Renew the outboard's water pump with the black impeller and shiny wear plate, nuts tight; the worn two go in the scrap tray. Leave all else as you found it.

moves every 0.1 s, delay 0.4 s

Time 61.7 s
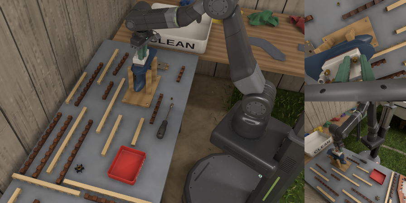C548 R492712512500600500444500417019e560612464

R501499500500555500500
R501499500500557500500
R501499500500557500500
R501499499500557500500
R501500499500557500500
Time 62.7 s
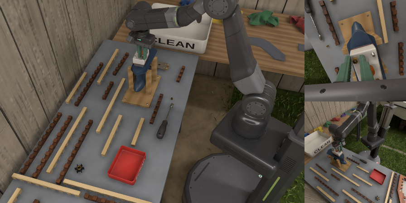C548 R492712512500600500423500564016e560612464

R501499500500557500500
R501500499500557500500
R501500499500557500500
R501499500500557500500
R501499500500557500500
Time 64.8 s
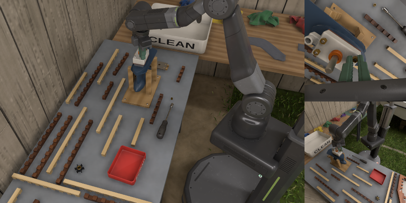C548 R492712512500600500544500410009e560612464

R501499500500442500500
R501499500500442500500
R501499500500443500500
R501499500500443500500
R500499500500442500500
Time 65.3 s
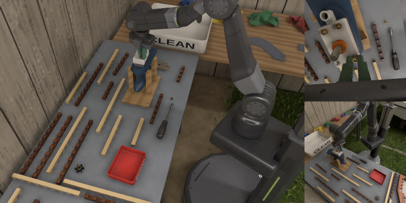C548 R492712512500600500591500459009e560612464

R500499500500442500500
R500499500500442500500
R500499500500442501500
R500499500500443501500
R499499500500443500500
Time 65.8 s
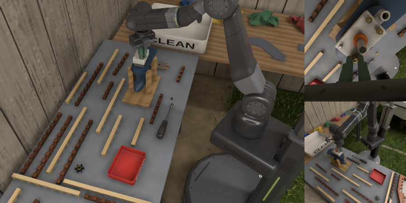C548 R493712512500600500570500572009e560612464

R499499499500442500500
R499499499500442501500
R499499499500443501500
R499499498500443501500
R500499498499442501500
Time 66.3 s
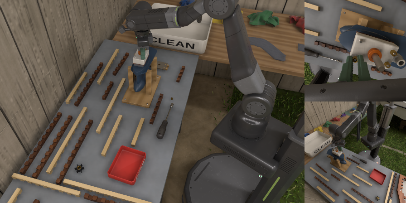C548 R493712512501600500467500595009e560612464

R500499498499442501500
R500499498500443500500
R500498498500443500500
R501497498499446500500
R501496498499466500500
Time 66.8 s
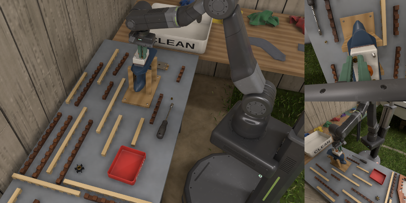C548 R493712513500600500403500524009e560612464

R501497498
hold
hold
hold
R501496498
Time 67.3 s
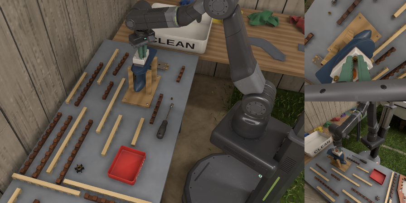C548 R492711512500600500418500443009e560612464

R501493499
R501489499
R501487499500502500500
R502485499500508500500
R502484499500516500500
R505486498500523500500
R509491495500527500500
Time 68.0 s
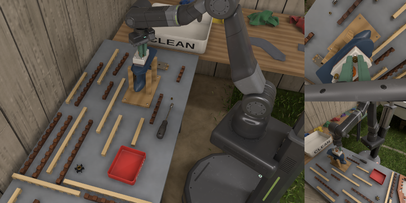C548 R492708512500600500417500444009e562611464

R517499491500532500500
R523508487500538500500
R527517485500542500500
R528523485500545500500
R528527485500547500500
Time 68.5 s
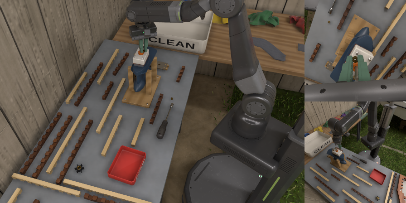C548 R494702511500600499404500474009e565609462

R526530486500547500500
R523532488500546500500
R520534489500546499500
R517536491500547499500
R514538493500546500500
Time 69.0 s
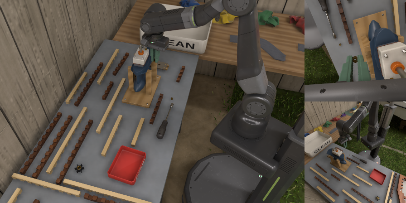C548 R508712503500600499415500552009e573605458

R511541494500543500500
R509543495500537500500
R506549496500524500500
R504554498500510500500
R502550499501504501500
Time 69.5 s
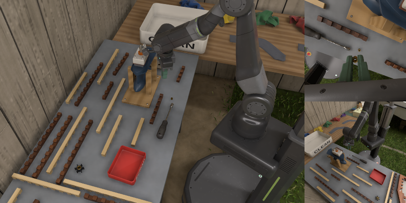C548 R519734498500600500495500600009e567608460

R502541500501502501500
R501533500
R501527500500500500500
R501519499
R501513499
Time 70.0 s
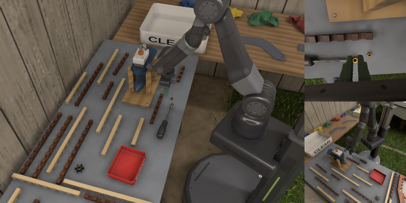C548 R521759497500600500526500597009e551618466

R501508500
R500504500500500500515
R501502500
hold
hold
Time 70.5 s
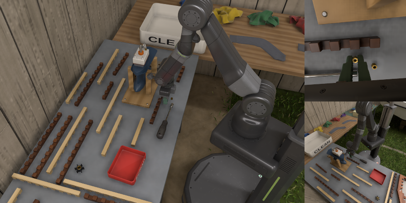C548 R521774496500600500527500596009e540628471

hold
hold
R500495500
R500491500
R501486500
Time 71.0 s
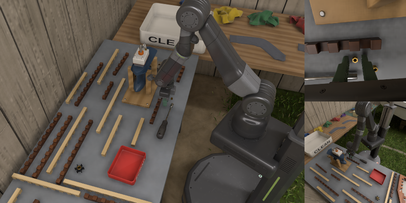C548 R521775497500600500527500596024e540629471

R501481500500500500492
R501473499
R501464499
R501452500500501500500
R499442502500503500500
R496438506500508500500
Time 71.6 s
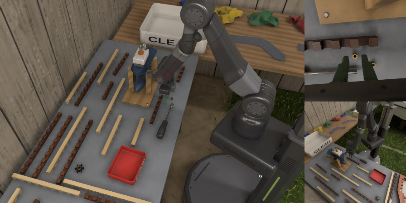C548 R521769497500600500527500596024e544625469

R493439511500514500500
R488441516500521500500
R484443521500525500500
R480448527500527500500
R476454532500527500500
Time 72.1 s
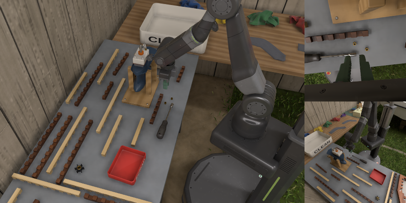C548 R520738498500600501535500594016e568607460

R471461537500527500500
R469467540500527500500
R472476537500525500500
R477487531500522500500
R485503521500519500500
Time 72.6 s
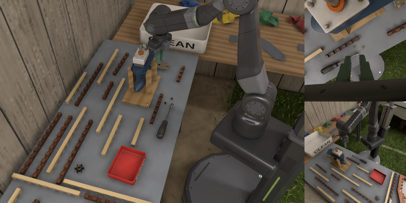C548 R511711510500600501571500571016e573606461

R492516511500515501500
R497520504500509501500
R500519501
R501516499
R501512499
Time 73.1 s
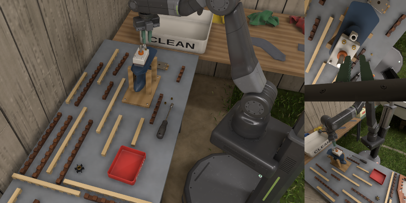C548 R497701528501600500595499533016e563613470

R501508499
R500506500500500500484
hold
hold
R501499499
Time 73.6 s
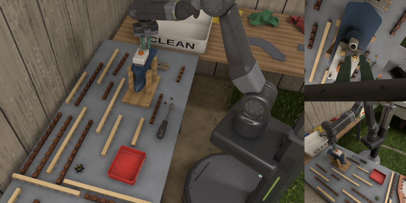C548 R496711529500600500597500525016e559615473

hold
hold
R501499499501477500500
R501499499500453500500
R501499499500446500500
R501499499500446500500
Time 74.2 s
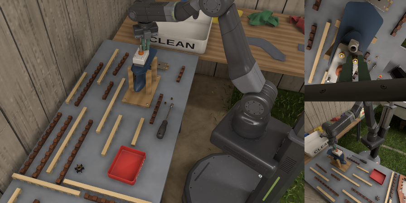C548 R496713529500600500597500525009e559616473

R501499499500446500500
R501499499500446500500
R501499499500446500500
R501499499500446500500
R501499499500446500500
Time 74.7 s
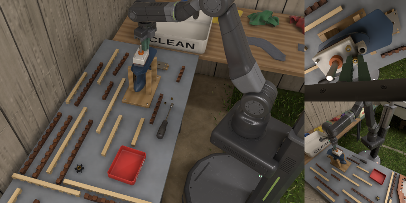C548 R496713529500600500543500590009e559616473

R501499499500446500500
R501499499500446500500
R501499499500446500500
R501499499500445500500
R501499499500445500500
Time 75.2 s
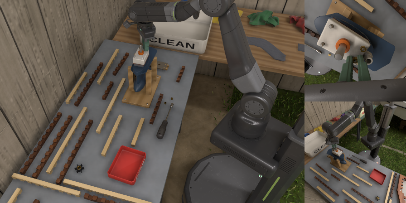C548 R496713529500600500453500588009e559615473

R501499499500446500500
R501499499500446500500
R501499499500446500500
R501499499500450500510
R501499499500469500504
